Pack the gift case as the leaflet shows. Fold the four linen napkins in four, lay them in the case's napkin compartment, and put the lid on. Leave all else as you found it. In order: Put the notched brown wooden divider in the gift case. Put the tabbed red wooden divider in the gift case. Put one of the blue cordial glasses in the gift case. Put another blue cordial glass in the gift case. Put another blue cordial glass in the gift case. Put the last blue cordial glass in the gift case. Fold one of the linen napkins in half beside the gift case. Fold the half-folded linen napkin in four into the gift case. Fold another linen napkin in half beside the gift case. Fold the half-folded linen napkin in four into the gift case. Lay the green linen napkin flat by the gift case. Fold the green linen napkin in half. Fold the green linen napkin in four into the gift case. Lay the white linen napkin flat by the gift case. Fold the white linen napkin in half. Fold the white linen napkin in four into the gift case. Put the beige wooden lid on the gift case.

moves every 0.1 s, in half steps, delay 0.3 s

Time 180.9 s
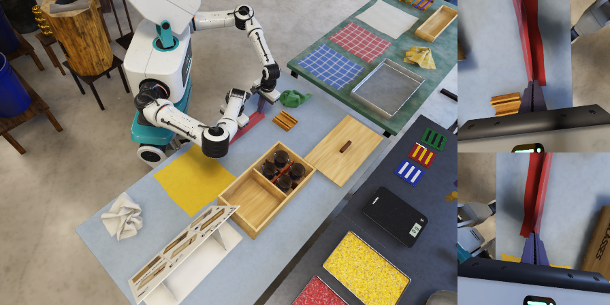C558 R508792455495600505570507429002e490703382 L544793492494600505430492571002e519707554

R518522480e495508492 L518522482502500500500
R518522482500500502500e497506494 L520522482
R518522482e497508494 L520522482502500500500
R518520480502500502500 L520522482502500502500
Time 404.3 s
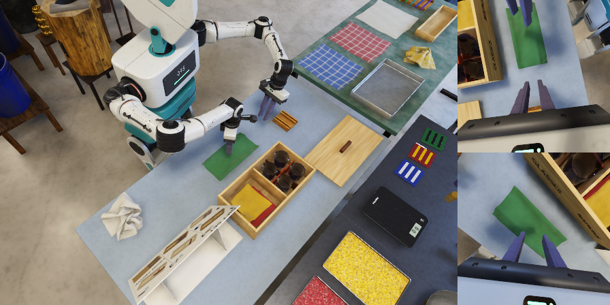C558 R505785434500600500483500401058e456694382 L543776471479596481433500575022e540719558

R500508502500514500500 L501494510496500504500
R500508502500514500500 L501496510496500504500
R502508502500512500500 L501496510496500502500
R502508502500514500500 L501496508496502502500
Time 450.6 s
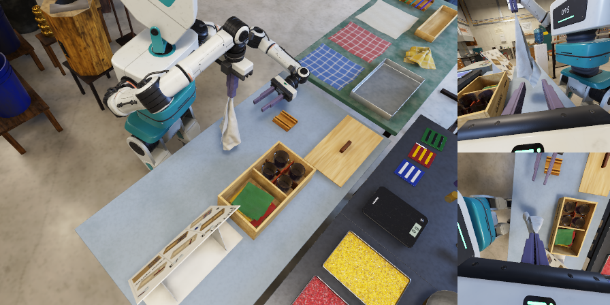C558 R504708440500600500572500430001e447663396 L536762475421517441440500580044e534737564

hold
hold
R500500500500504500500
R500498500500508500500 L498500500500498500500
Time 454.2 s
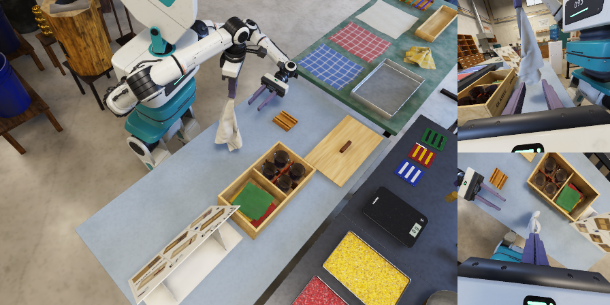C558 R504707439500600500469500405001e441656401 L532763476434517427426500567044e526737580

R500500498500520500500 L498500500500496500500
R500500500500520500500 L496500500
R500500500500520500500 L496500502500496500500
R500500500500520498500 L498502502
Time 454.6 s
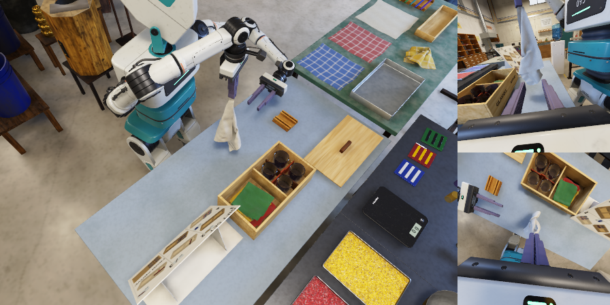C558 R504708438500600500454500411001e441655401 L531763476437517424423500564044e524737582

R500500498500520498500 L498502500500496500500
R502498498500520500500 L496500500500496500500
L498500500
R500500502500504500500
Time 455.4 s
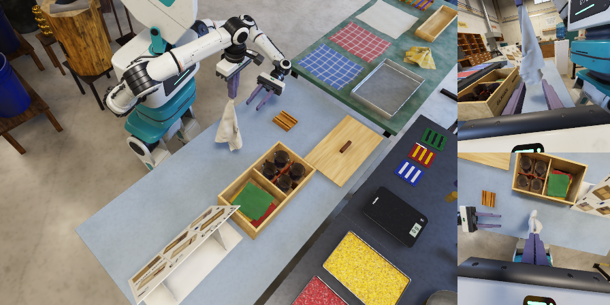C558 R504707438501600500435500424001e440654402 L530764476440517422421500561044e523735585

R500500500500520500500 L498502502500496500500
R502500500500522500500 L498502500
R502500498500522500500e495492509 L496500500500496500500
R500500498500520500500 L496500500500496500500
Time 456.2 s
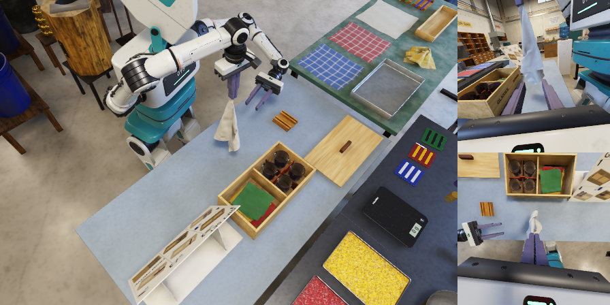C558 R504707438501600500419500441001e438652404 L529764477443517419418500558044e521734588

R500500500500522500500 L498502500500496500500
R500500500500520500500 L498502502
R500498498500520500500 L496500502500496500500
R502500498500520500500 L496500500500496500500
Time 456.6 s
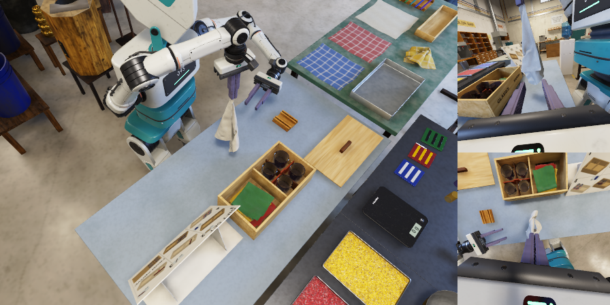C558 R505708438501600500411501455001e438651405 L528764477445517418417500556044e520733589

R502500500500520500500 L496502500500496500500
R500500500500520500500 L498502500500496500500
R500500500500520500500 L498500500
R500500498500520500500 L498500500500496500500
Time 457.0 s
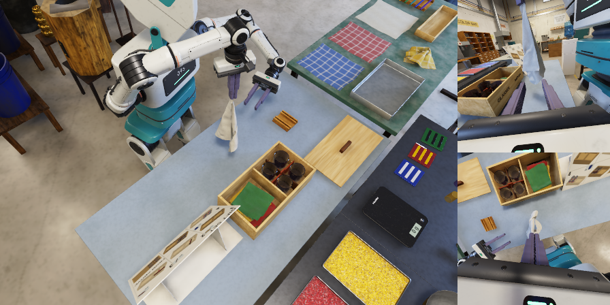C558 R505708437501600500405500469001e437650406 L528764477448518416415500553044e519731591

R502500498500520500500 L496500502
R500500500502522500500 L496500502500496500500
R500500500502522500500 L498502500500496500500
R500500498500520500500 L498502500500496500500
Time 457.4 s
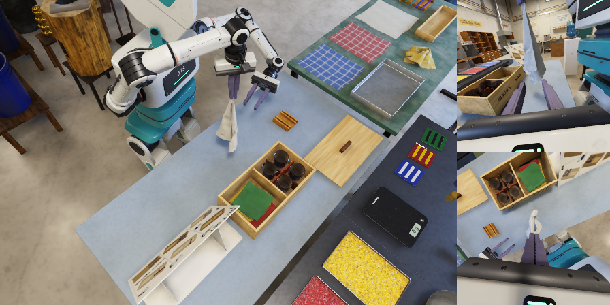C558 R505707437500600500401500484001e436650407 L527765477450518415414500550044e518730592

R502500498500520500500 L496500500
R502500500500520500500 L496500502500496500500
R500500500500520500500e495494515 L498502502500496500500
R500500498500520500500 L498502502500496500500
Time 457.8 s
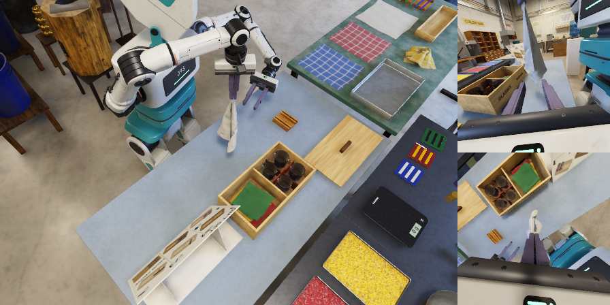C558 R505708437501600500400501500001e436649408 L526765477453518414412500548044e517728593

R500498498500520500500 L496500500
R502500498500520500500 L496500500500496500500
R502500500500522500500 L498500500500496500500
R500500500500522500500 L498500502500496500500
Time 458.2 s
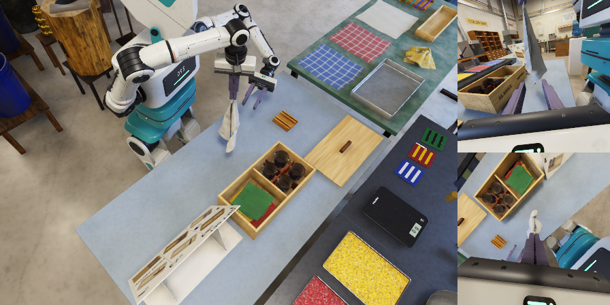C558 R505707437501600500401501515001e435648410 L526765478455517412411500545044e515727595

R500500500500520500500e502500498 L496500500500496500500
R500500498500520500500e505504489 L496502500500496500500
R502500498500520500500 L498502500e489510507
R502500498500520500500 L498502502500498500500e489510507
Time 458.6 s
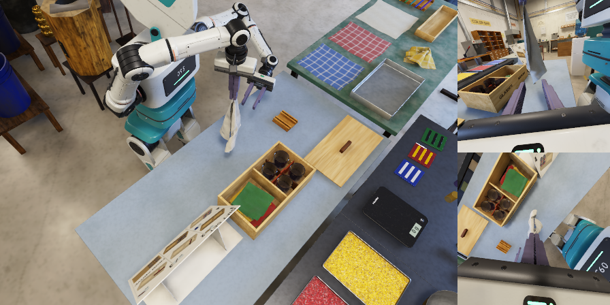C558 R505707436501600500405501531001e435648411 L525765478458518411410500543044e514727596

R500500500500520500500 L496500502500496500500e491500507
R500500500500520500500 L498500500500496500500e493496507
R500500498500518500500 L498500500500496500500e492502505
R500500500500516500500 L498500500
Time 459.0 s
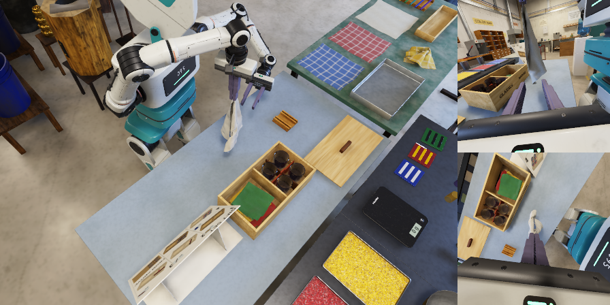C558 R506707436501600500411500545001e435647411 L525765478460518410409500541044e512728598

R500500500500512500500 L498502500500498500500
R500500498500508500500 L500500500
hold
R500500500500502500500
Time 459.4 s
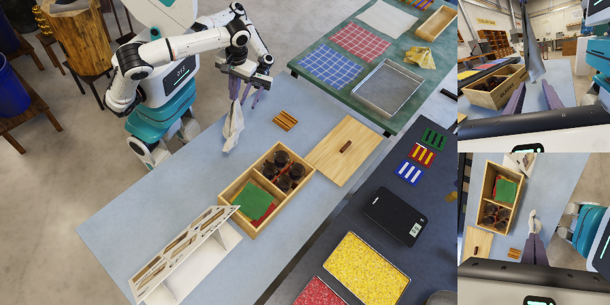C558 R506707436501600500417501556001e434647412 L524765478462518409408500538044e510728599

hold
hold
hold
hold
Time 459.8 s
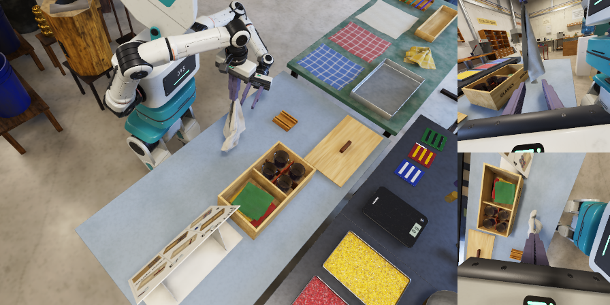C558 R506708436501600500419501559001e434647412 L524765478463518409407500538044e510727599

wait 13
L501498494500502500494
L505498487500506500500
L508498479498510500500e506560477
L509496475500512500500e509568469
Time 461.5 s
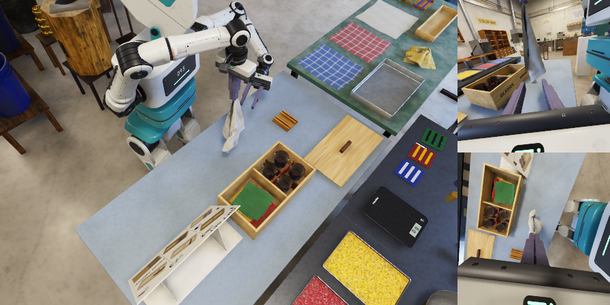C558 R506708436501600500419501559001e434647412 L524765478462518409408500538044e511728598

L511496471500512500500e516562460
L513496469500514500500
L513494467500514500500
L513494467500514500500
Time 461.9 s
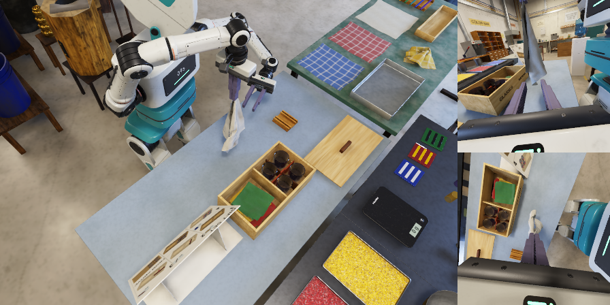C558 R506708436501600500419501559001e434647412 L526765473455517413411500546038e513742592

L511496467500514500500
L508496465500514500500
L504496465500514500500
L499498468500512500500
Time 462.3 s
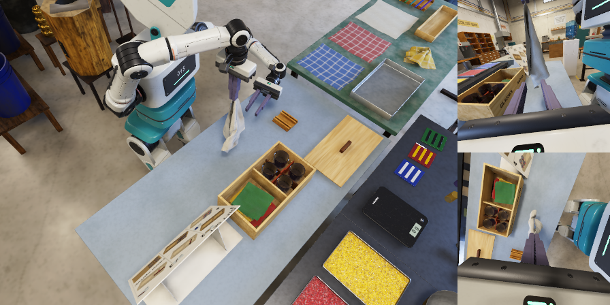C558 R506708436501600500419501559001e434647412 L529764465445517418417500556038e519750579

L489502467502508500500
L483502468500504500500
L483504472500504500500
L483502476
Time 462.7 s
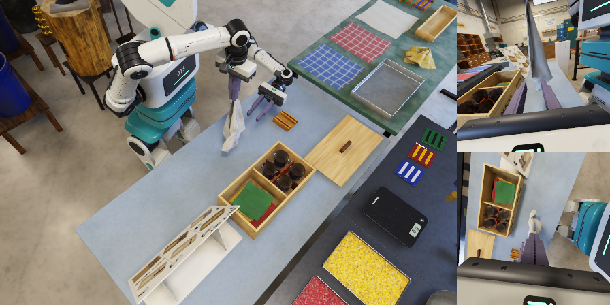C558 R506708436501600500419501559001e434647412 L529763458438517424423500563038e524754568

L488502479500502498500
L491502487
L495502494
hold
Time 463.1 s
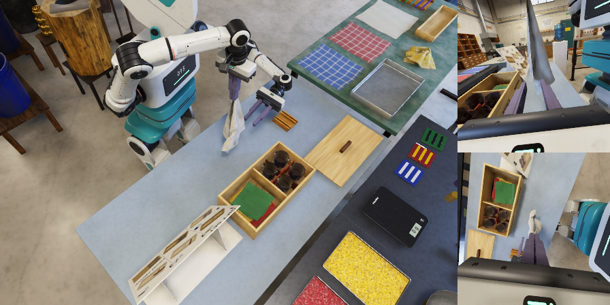C558 R506708436501600500419501559001e434647412 L525764452436517425424500565038e525756564

hold
hold
hold
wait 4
L495500494
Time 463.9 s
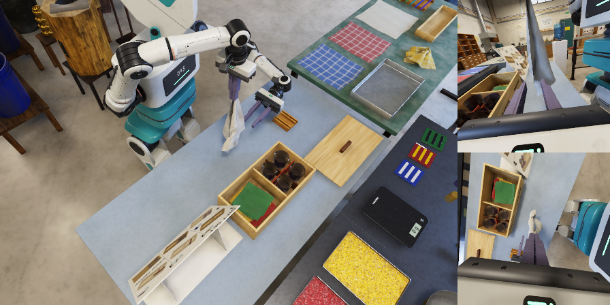C558 R506708436501600500419500559001e434647412 L524764452436517425424500565038e525756564

L491500491
L486502485500502502500
L484504482e503500490
L482504480
L482504480
L484504480
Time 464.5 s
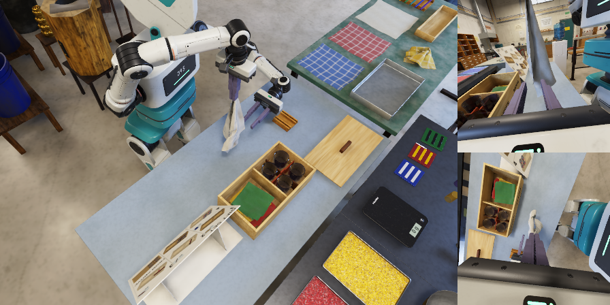C558 R506708436501600500419501559001e434647412 L522764449435517426425500566038e525757562

L486502483
L489502489
L493502493
L497500494
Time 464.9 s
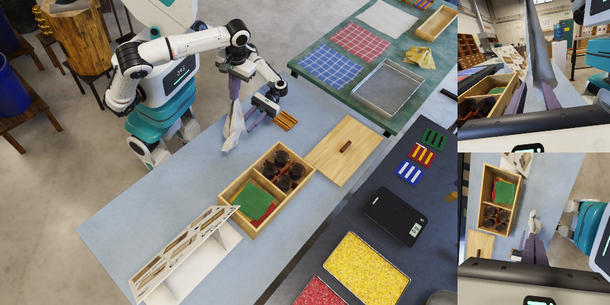C558 R506708436501600500419501559001e434647412 L518765445435517426425500566038e525758560

hold
L500500500
hold
hold
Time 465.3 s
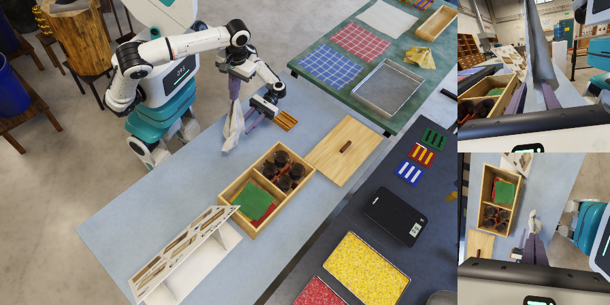C558 R506708436501600500419500559001e434647412 L517765443435517426425500566038e525758559

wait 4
L500500500502500500491
hold
hold
hold
L500500500500500500491
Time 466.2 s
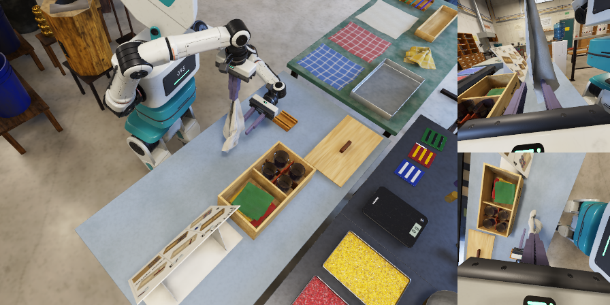C558 R506708436501600500419501559001e434647412 L517765443435517426425499566038e525758559

hold
L500500500500500500491
hold
L500500500500500500495
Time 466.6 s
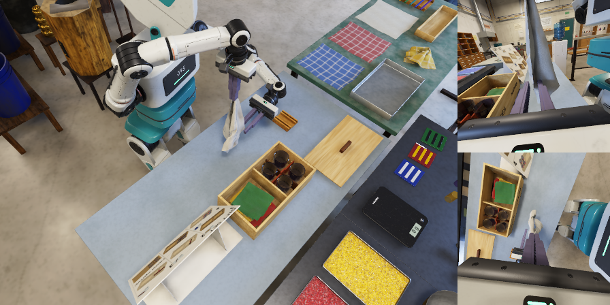C558 R506708436501600500419501559001e434647412 L517765443435517426425499566021e525758559

hold
L500500500500500500497
hold
hold
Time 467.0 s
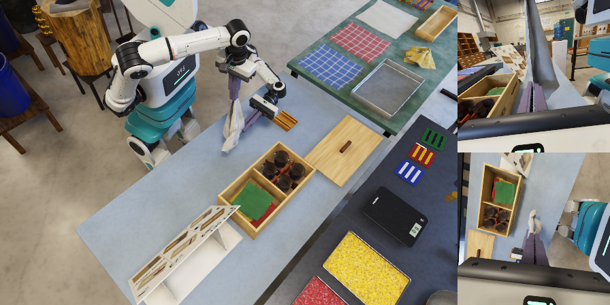C558 R506708436501600500419501559001e434647412 L517765443435518426425499566005e525758559

hold
L500500500500500500497
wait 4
R500500498 L500498502500500498500
R498502498502500500500 L502494504504502496500
R496504496 L505492506505502493500
R493506495502502498500 L505492508507500493500
R491506495502502498500 L505490510507500493500
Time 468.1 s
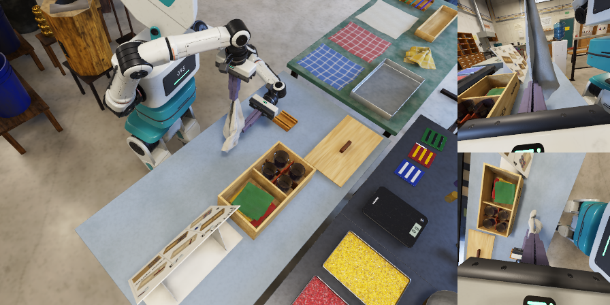C558 R506708436501600500419500559001e434647412 L517765444435518426425500566002e526757559

R491506495504502498500 L505488510509500491500
R493506493504502498500 L507488509509500491500
R491508493504502498500 L507488509509500491500
R491506493 L507488509509502493500
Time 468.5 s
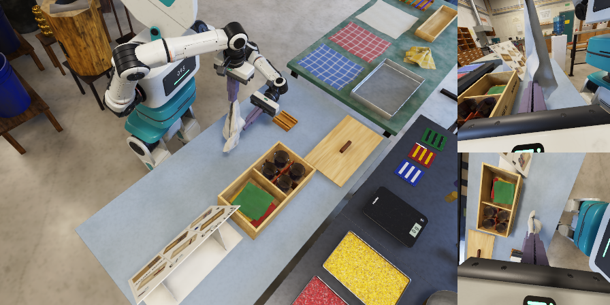C558 R504709435502600502420500559001e431646409 L518763445436526428425500566002e528753561

R491506495502500498500 L505488510509502491500
R491508493504500496500 L507488509509500491500
R491508493504502498500 L507488511509500491500
R491506493502502498500 L507486511509500491500
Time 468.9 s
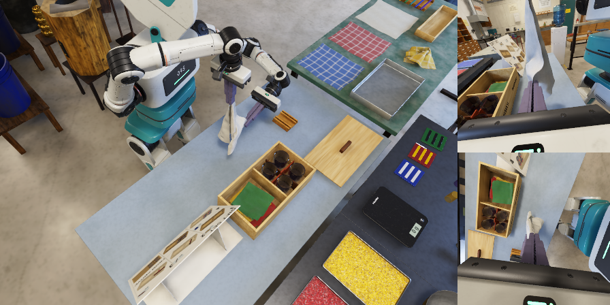C558 R502710433504600504420500560001e428646406 L520760447438535430425500567002e530749561

R493506495502502498500 L507486509509500491500
R491508495504502498500 L507488509509502491500
R491508493 L507488511509502491500
R491508493502500498500 L507488509509500491500
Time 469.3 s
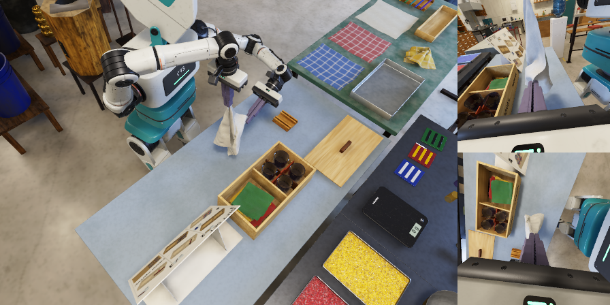C558 R500712432506600506421501561001e425646403 L521757450440544433425501567002e532744562

R493506495504502498500 L507488511509500493500
R491506495504502498500e488508481 L505486510509500493500
R491508495502502498500e490512477 L505486508511500491500
R493508495502502498500e491512475 L505488508511502491500e512474495
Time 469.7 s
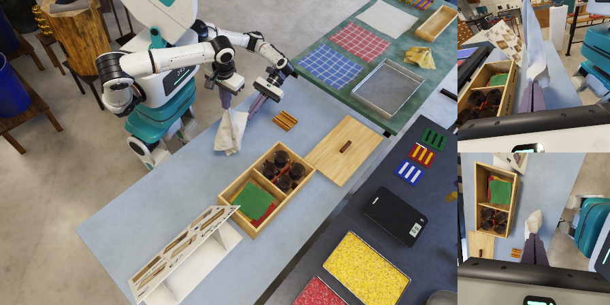C558 R499714431508599509421501561001e422647400 L523755452443553437426501567002e534740561

R493508495504500498500e490510477 L505488508509502491500
R493508493504500498500e488508481 L505488508509500491500
R493508493504502498500e486506485 L503488508509500491500
R491508495e487504487 L503486506509500491500
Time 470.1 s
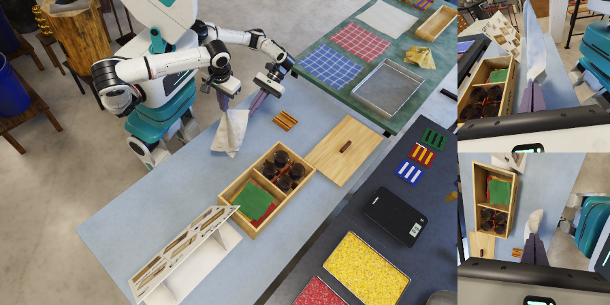C558 R497715429510599511422501563001e420649395 L524752454447561441426500567002e537735560

R493508495502502498500 L501488506507502491500
R496506498 L500494504506502495500
L500498502
R500500500
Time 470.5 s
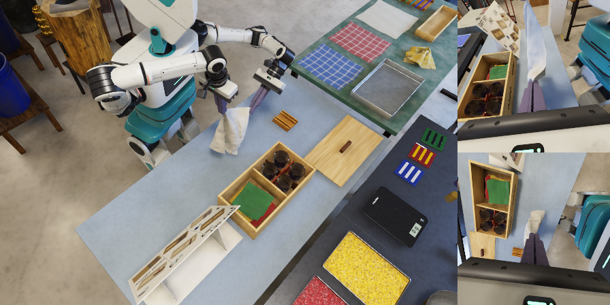C558 R495717428512598513423501563001e417650392 L525749455451568446426501567002e538731558

hold
L500498500
R498504496502500498500 L500494502504500496500
R493506495 L500490504507500491500
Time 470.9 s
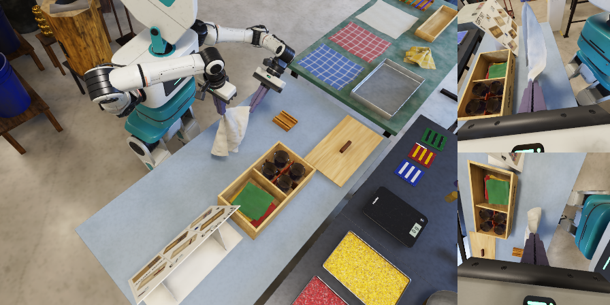C558 R495718428512598513423501564001e417650392 L525749456451570447427500568002e538731558

R491508495504502498500 L500486504509500491500
R493508495 L501486506509500491500
R493510495502500498500 L501488506509502491500
R494510497502500498500 L501488506509502491500
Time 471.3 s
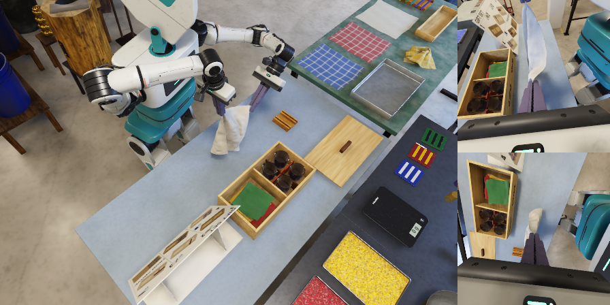C558 R494719427513598514423501564001e415651390 L525747456454573450427501568002e539728556

R491508495504502498500 L502486504509500491500
R493508495504502498500 L500486504509500491500
R493510495 L501488506509500491500
R493510495502502498500 L501488506509502491500
